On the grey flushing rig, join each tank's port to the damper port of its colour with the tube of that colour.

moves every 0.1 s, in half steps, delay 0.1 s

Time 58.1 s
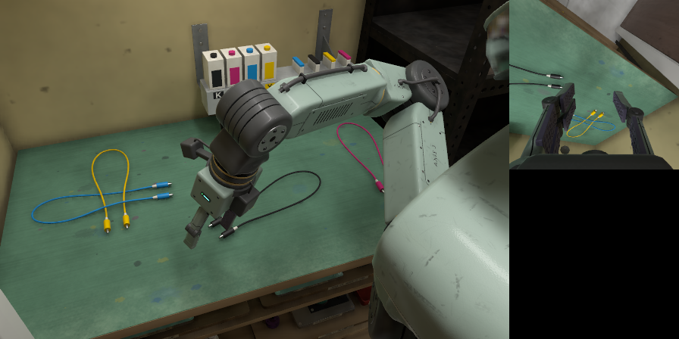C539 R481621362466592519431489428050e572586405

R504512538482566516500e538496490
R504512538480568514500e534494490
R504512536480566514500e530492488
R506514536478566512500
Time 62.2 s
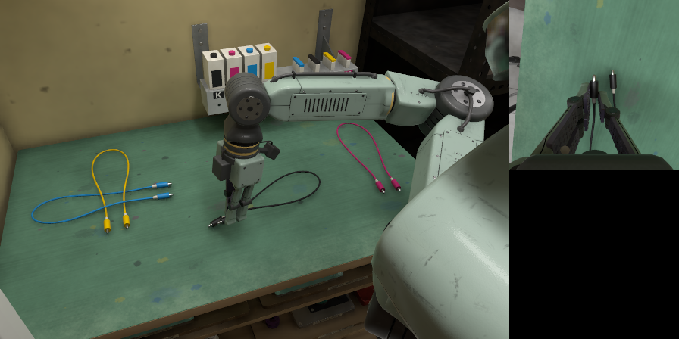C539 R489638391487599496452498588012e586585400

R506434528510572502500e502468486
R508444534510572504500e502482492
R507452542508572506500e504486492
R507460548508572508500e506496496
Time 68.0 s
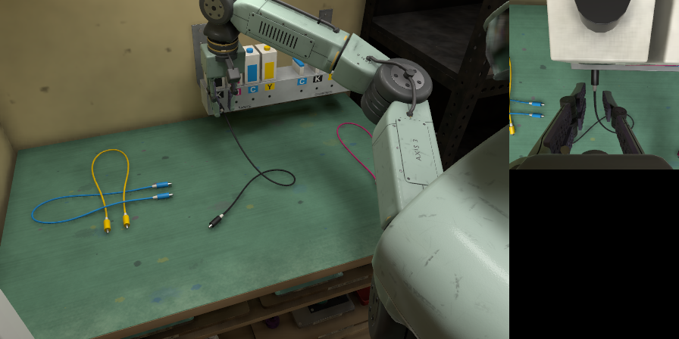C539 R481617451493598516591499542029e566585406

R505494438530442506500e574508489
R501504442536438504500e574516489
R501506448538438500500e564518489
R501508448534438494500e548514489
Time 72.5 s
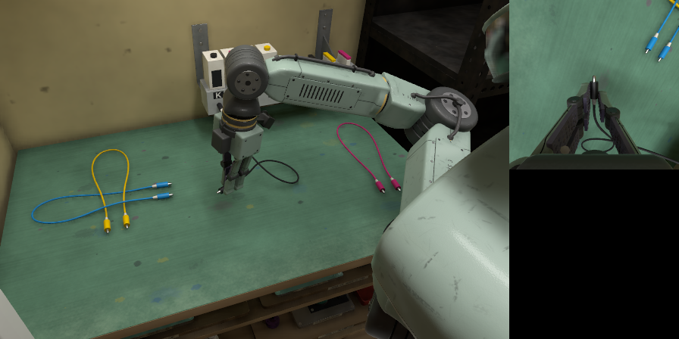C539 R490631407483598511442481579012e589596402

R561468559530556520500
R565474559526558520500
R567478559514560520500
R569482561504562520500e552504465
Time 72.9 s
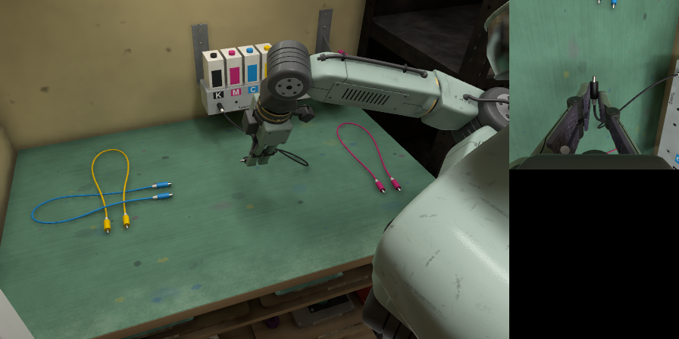C539 R504625419480590539483458589012e605593393

R571486563498562520500e544498465
R573488563496562518500
R571488561492560518500
R569490563488560518500
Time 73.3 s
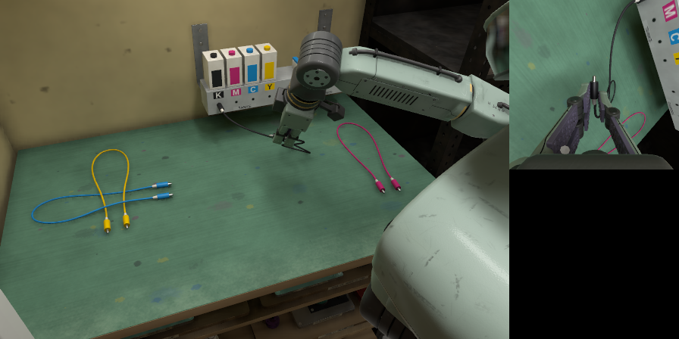C539 R519621431486588545529460587012e613594386

R569490567482562516500e510498490
R565492567474558514500e498488498
R563492569468556512500
R559494575468556512500
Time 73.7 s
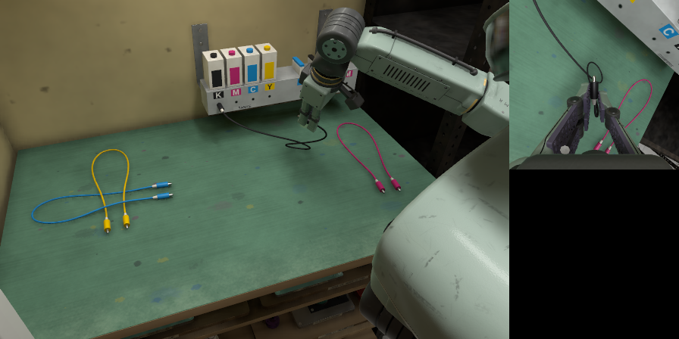C539 R534619445493594535568479570012e613593386

R551500583470554512500
R543504591474550510500e456488531
R525510594484540506500
R505512588494526502500
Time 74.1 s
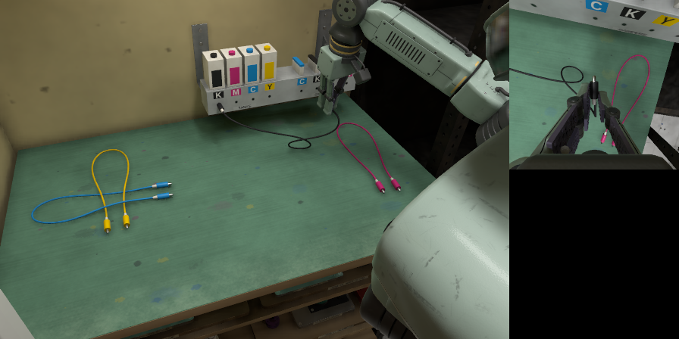C539 R545620463494599515591499542012e604592393

R491514566500514500500
R489510542
R492504518
hold
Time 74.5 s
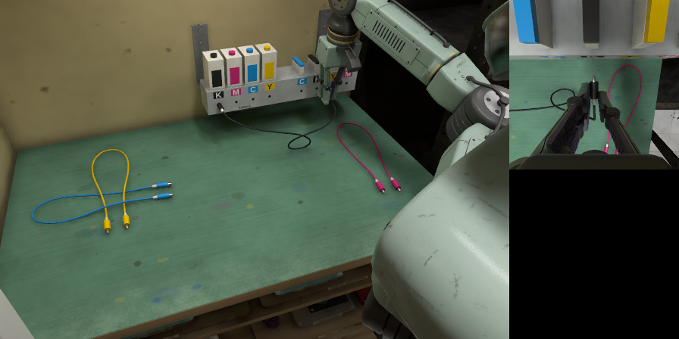C539 R544622475495599514594500533012e597592398

hold
hold
R496500510
R492500518498498500500
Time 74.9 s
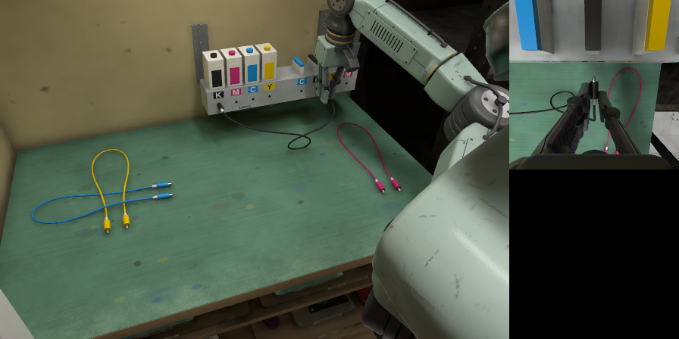C539 R544622475495599515594500534012e596593398

R490502520
R492500518
R494500514
R496500514
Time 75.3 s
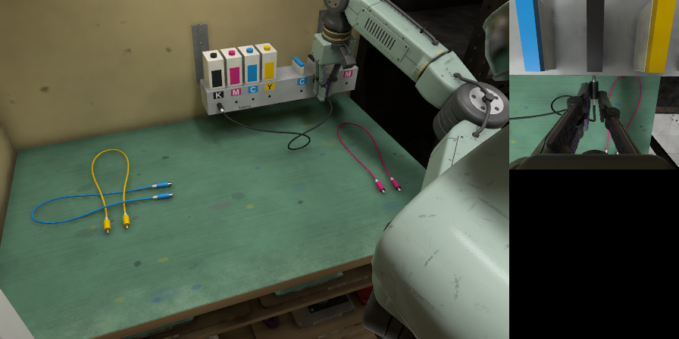C539 R542622480495599514594500534012e592592400

R494500516
R492500518
R494500516
R496502512
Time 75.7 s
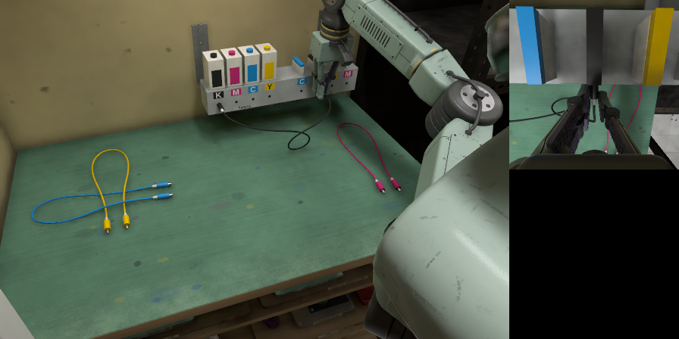C539 R541622481495599513594500535012e589592402

R500502500
R502502496
R502500494
hold
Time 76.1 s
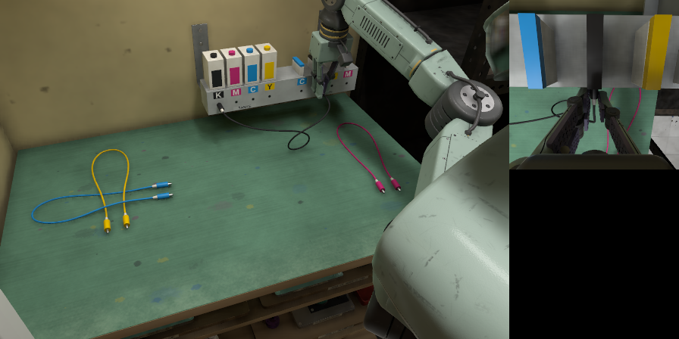C539 R541622482495599515594500535012e590593401

hold
R502500496498500500514
hold
hold
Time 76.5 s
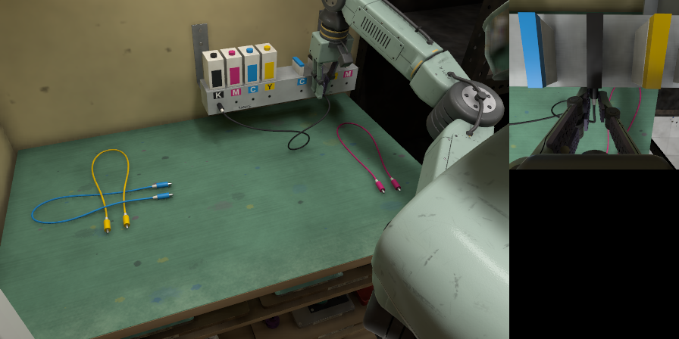C539 R541622481495599514594500534016e590593401

hold
hold
hold
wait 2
R504488488e508486494
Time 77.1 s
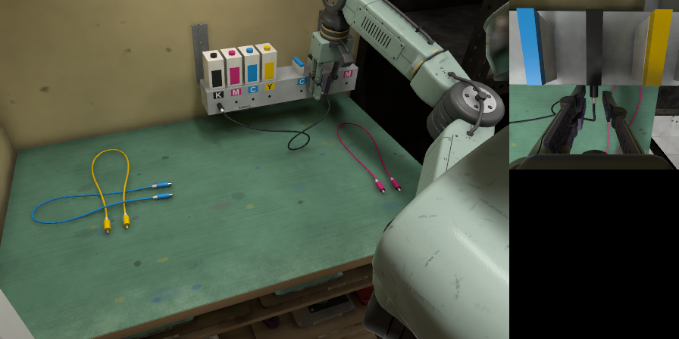C539 R541622481495599514594500534026e590593401

R510476472500498498503
R521468454504480496500
R529472444508460492500
R531482446516446488500
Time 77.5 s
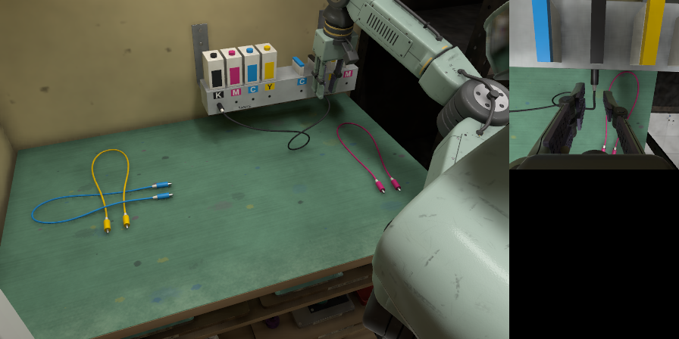C539 R544617474495599516590497543029e598590396

R529492450526438484500e577504449
R527498456530438480500e573506447
R525502458530436476500e567508447
R522504462528438472500
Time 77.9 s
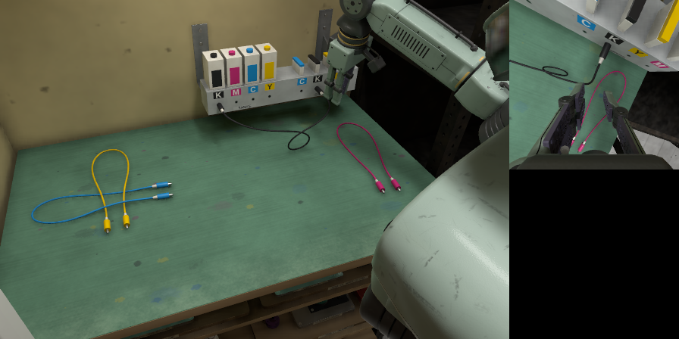C539 R550616464498594533562475574029e613592385

R522506464524438470500
R524506464518438466500
R522508464512438464500e537504458
R522510462506436464500e533500458
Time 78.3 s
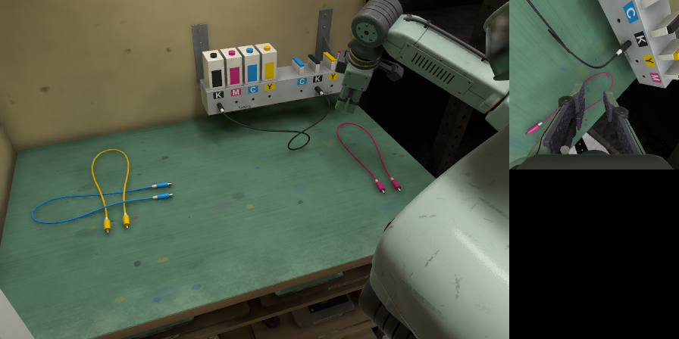C539 R554617456501588548516453587029e623594375

R522510462500436462500
R522512464496436462500
R522512466494438462500
R524514464492436462500e518500472
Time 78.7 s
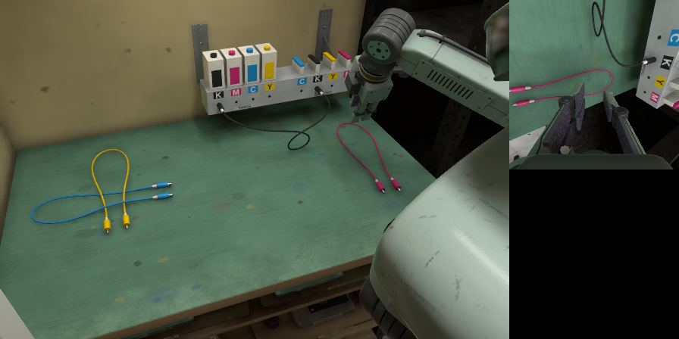C539 R559619448502587549463455582029e628595368

R522514462488438464500e518498472
R520514464480438470500e510496482
R520516464472440472500
R520516466464442478500e494488504
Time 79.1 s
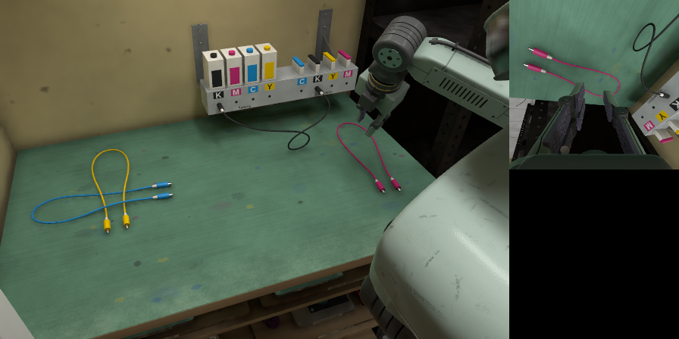C539 R563622441503591540422477558029e630594364

R518518464458440481500e490470502
R518520466456442487500e488468504
R518520464454444491500e486466506
R520526464454444495500e486482512
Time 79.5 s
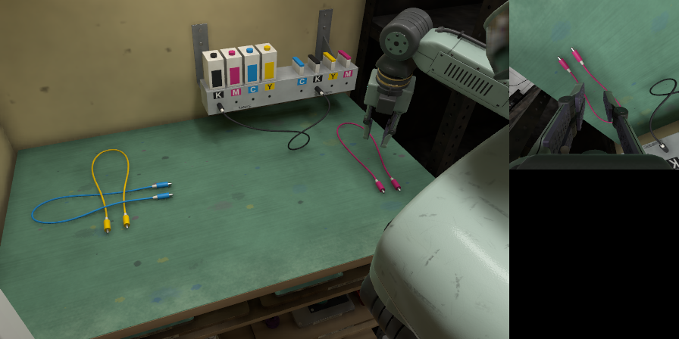C539 R567626433503599513403500523029e628589365

R520532464458446499500e490486508
R520544466468452502500e500502502
R516552472482466504500e508520498
R510550484492482502500e512528496
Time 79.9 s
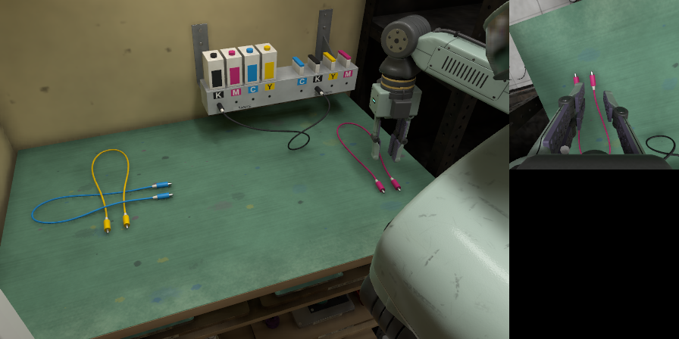C539 R571634426503599487401501486029e628589366

R504538494e508522498
R500520498e502510502
R500508500500500500500
R500500500
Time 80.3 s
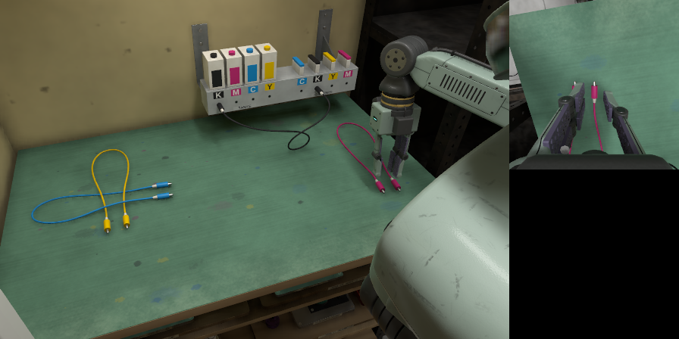C539 R572641424503599485402500481029e629592365

hold
hold
hold
R498510512
R496522522
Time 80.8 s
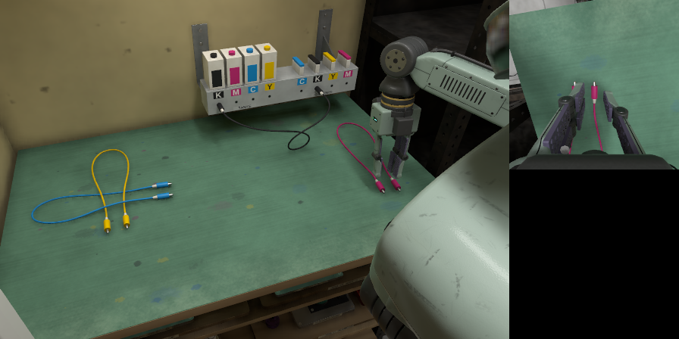C539 R572641425503599485402500481029e629592366

R496538520
R496548512500500500496e498518510
R498542506
R500528502500500500494
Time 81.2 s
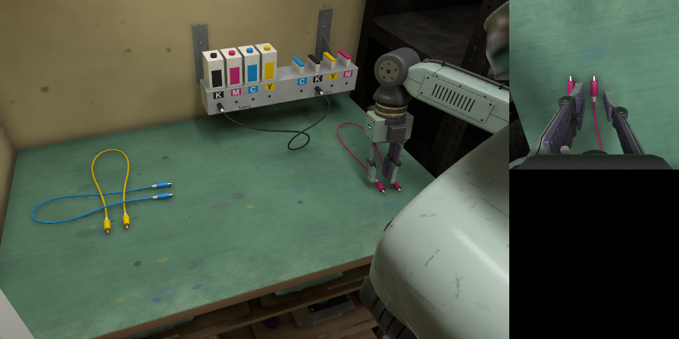C539 R571650428503599484402500481025e628596369

R500516500
R500510500500500500478
hold
hold
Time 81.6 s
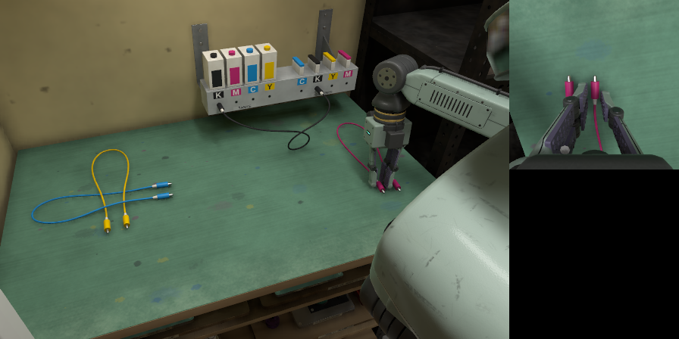C539 R572652428503599485402500481013e628598369

hold
hold
hold
hold
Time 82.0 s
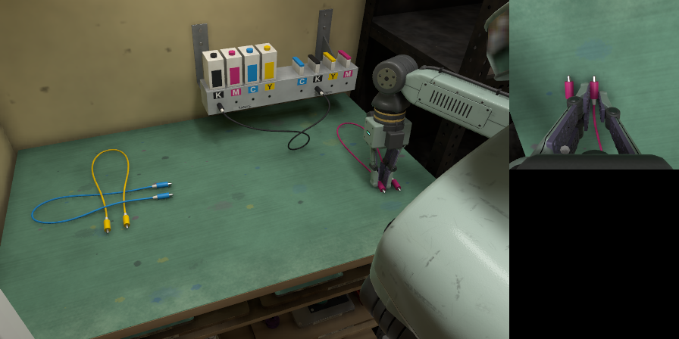C539 R572652428503599485402500481012e628598369

hold
R498486498
R498466500502504500500
R500446504512520498500e502468484
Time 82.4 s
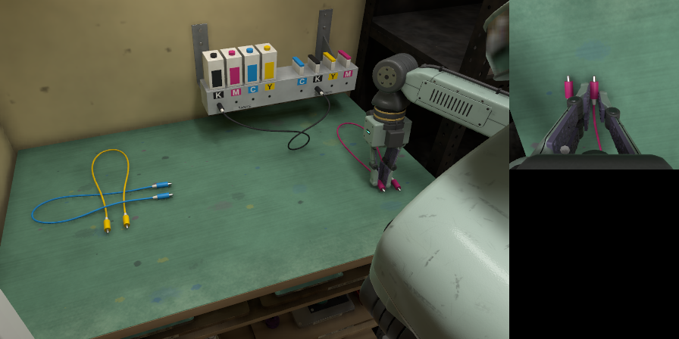C539 R571649428503599485402500482012e628596369

R500438508522540496500e506454470
R500442512532550496500e511452458
R502450516542556499500
R500456520546556503500
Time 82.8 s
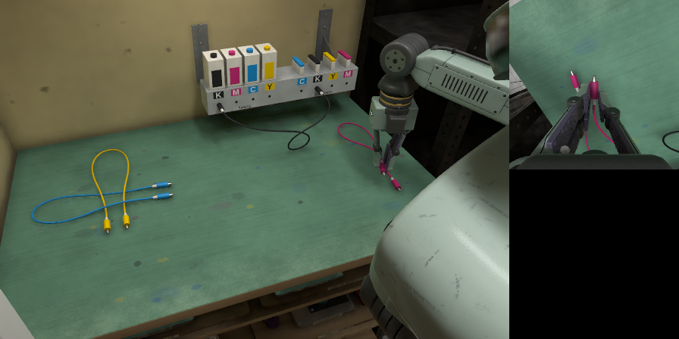C539 R572637431504600506401503516012e630587361

R500460522546556509500
R500464526544558513500e513480456
R500468528540558517500e508482464
R500470532536560520500e504486476
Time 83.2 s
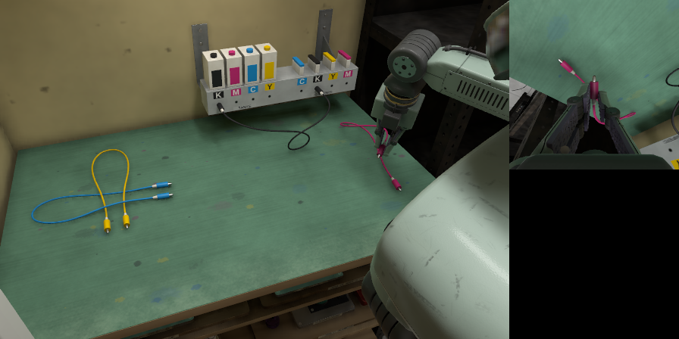C539 R572629436506593535417485553012e632583352

R500472534530560524500e500490488
R500474536520562528500e496498508
R499478540514564534500e498524528
R499484540510564534500e496528536
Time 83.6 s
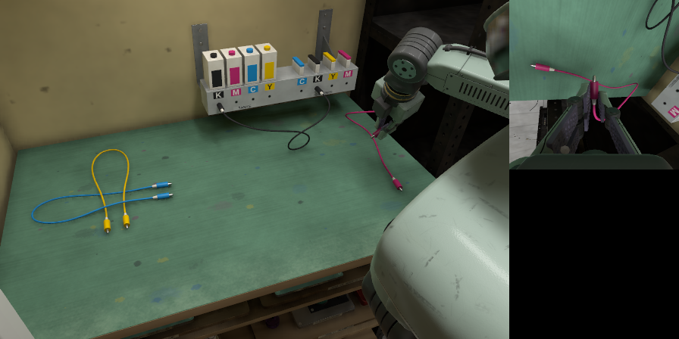C539 R572623445507588548459459582012e632584353

R499486542508564534500e490514534
R497486540506562534500e486500530
R499488542504562536500e486498528
R497492542498564536500e480496536
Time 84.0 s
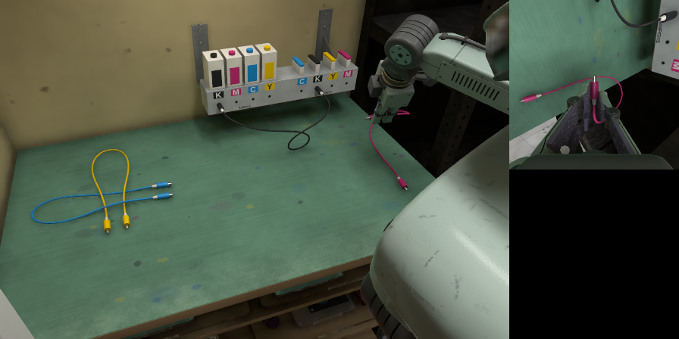C539 R572621452507588548505452588012e629585360

R495494542492562534500e473496544
R493494542484562534500e465494552
R493494542478562534500e459494555
R489498542476560530500e453494559
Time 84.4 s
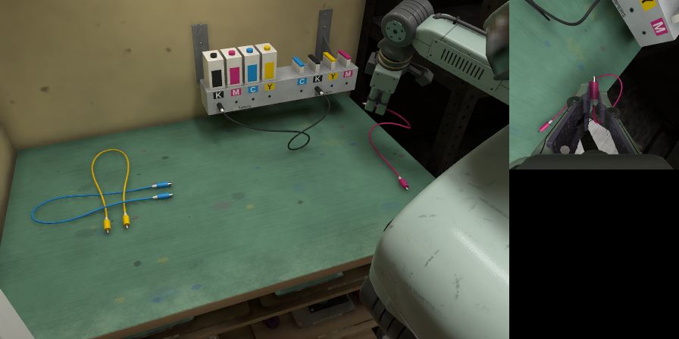C539 R571619461503593536553468579012e623584370

R487500544474562528500e447496563
R487504548474562524500e441498563
R485504552476560520500e437500561
R481508558484550516500e437504557
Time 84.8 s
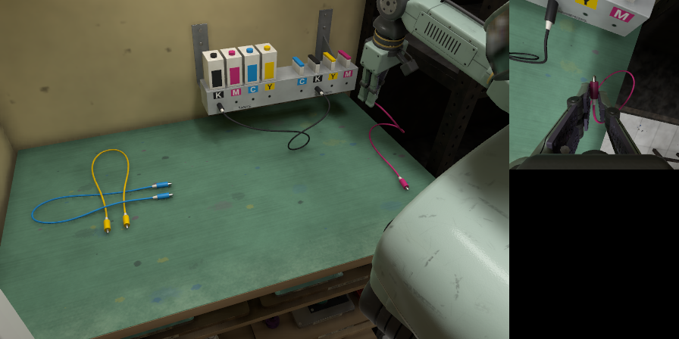C539 R568620471497599517587494550012e611584384

R477512562492536510500e441506549
R481512552500520504500
R488508538
R496506518502500498500
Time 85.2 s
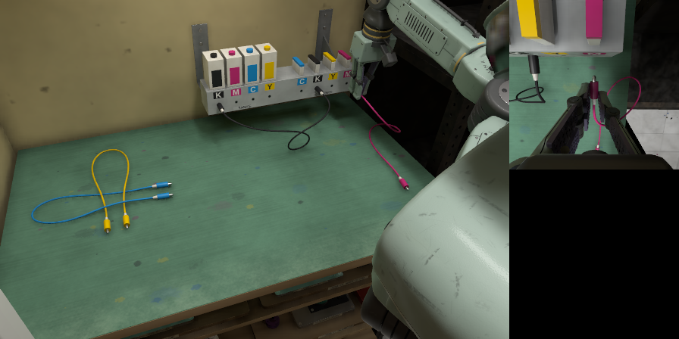C539 R565622482495599514594500533012e601585393

R498502506
hold
hold
R496498510
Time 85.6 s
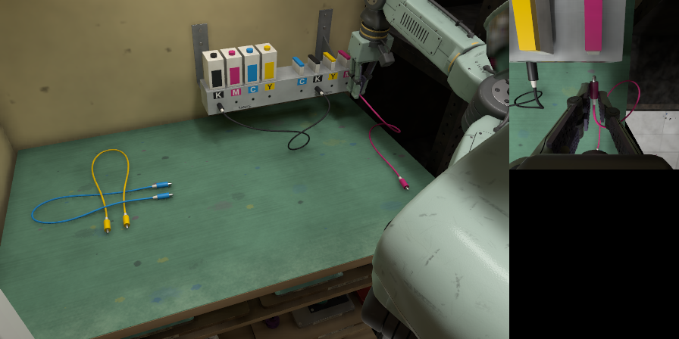C539 R564622483495599514594500534012e600586393

R492498518
R490500520
R494500518
R494500516500500500500
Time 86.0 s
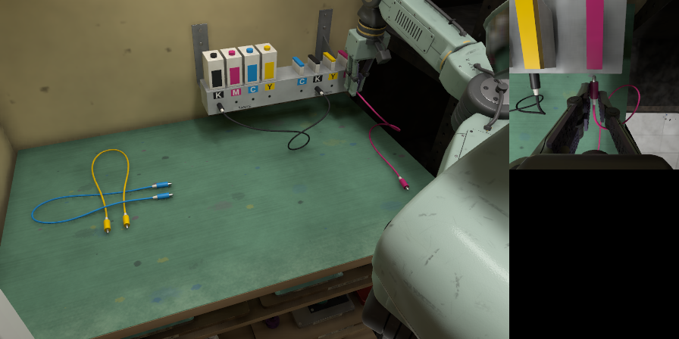C539 R563622486495599514594500534012e595586396

R494500514
R494500516
R494502518
R494502516
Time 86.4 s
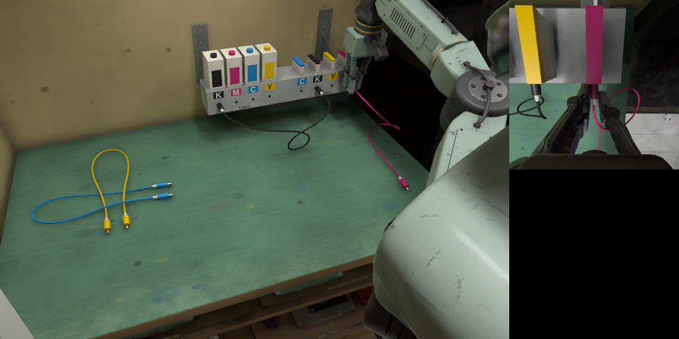C539 R562622488495599512594500534012e591586399

R496502512
R500502502
R502502496
R502500496
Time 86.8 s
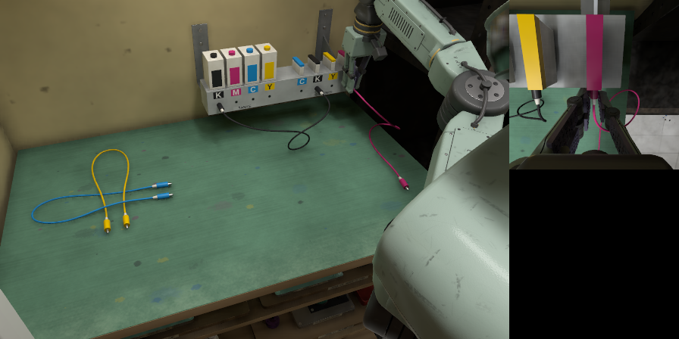C539 R562622489495599514594500534012e592587398

R502500496
hold
hold
R502500496498500500514
hold
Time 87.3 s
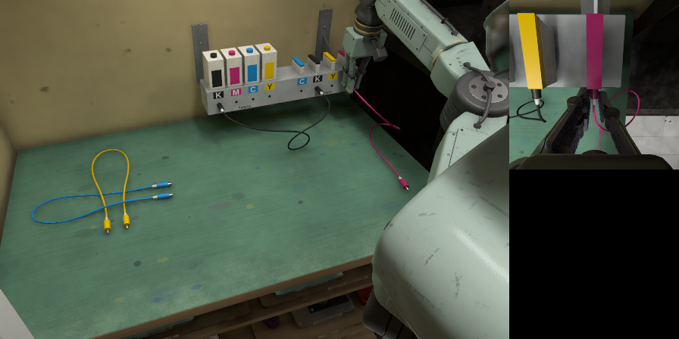C539 R562622489495599514594500534013e593587398

hold
hold
hold
hold
hold
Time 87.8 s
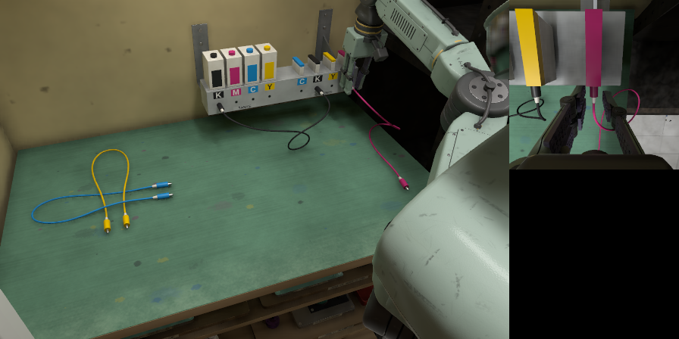C539 R562622489495599513594500534026e593587398

hold
R504488488500500500503
R510476474500496498500
R519468454504480494500e546476465
R525474444510462490500e567478449
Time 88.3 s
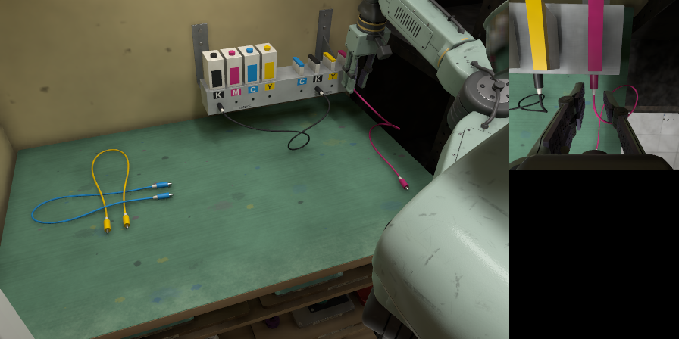C539 R564618483496599514592498539029e598584394

R527482442518446484500e579486439
R523492450524440480500e577496437
R521498458526438476500e571500435
R521502460528438472500e567504435
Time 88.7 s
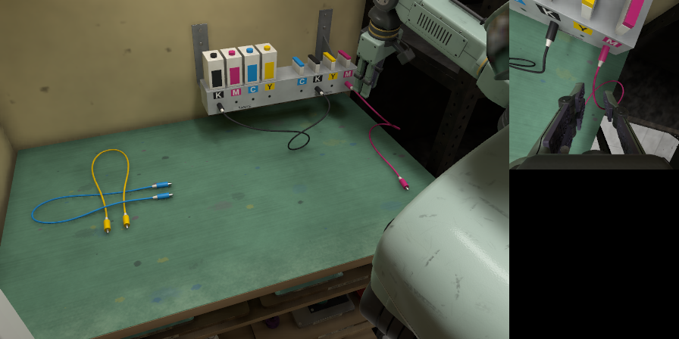C539 R569616473502595530566476571029e614582380

R518504462526440470500e557506441
R516506464522440468500e549506443
R516508464514440466500e541506449
R518508462508438462500e533504454
